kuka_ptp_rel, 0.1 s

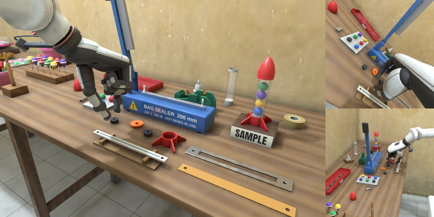R joints 30 -20 126 0 40 -48, 470 -212 85, 0 -24 -97, 100 -6 1, 12, tips 20 43 177, 30 90 178, 9 62 93, -14 58 83, -30 54 77. Torso joints 262. Base. Camera 59 -600 344, 79 45 -42, 49 -87 0

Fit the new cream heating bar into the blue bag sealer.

PTP_REL {A1 3.90, A2 0.50, A3 -0.26, A4 4.52, A5 1.04, A6 -7.69}
GRIP(11.3)
